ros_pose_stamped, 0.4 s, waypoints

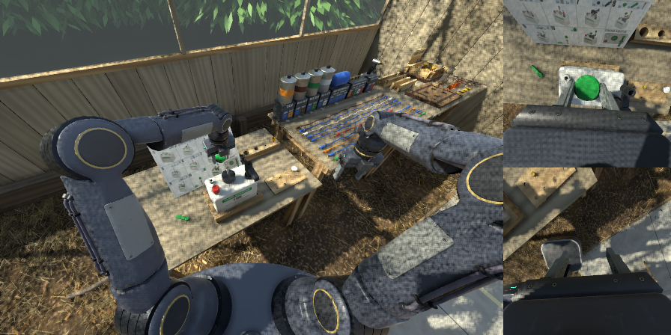R 444 -346 310, 0 0 -100, 0 -100 0, 72. L 552 139 288, 19 11 -98, 50 -87 0, 46. Base. Head 0 49. Camera 64 12 798, 65 -1 -76, 0 -100 1
right_pose: {position: {x: 0.4442, y: -0.3456, z: 0.3103}, orientation: {x: 1.000, y: 0.002, z: 0.001, w: 0.001}}
right_gripper: {position: 0.0718}
left_pose: {position: {x: 0.5515, y: 0.1389, z: 0.2882}, orientation: {x: -0.960, y: -0.258, z: -0.105, w: 0.029}}
left_gripper: {position: 0.0460}
base: {forward: 0.0000, left: 0.0000, turn_left: 0.000}
head: {pan: 0.000, tilt: 0.851}

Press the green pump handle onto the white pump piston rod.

right_pose: {position: {x: 0.4442, y: -0.3454, z: 0.3108}, orientation: {x: 1.000, y: 0.001, z: 0.001, w: 0.002}}
left_pose: {position: {x: 0.5515, y: 0.1227, z: 0.2820}, orientation: {x: -0.961, y: -0.257, z: -0.099, w: 0.027}}
left_gripper: {position: 0.0361}
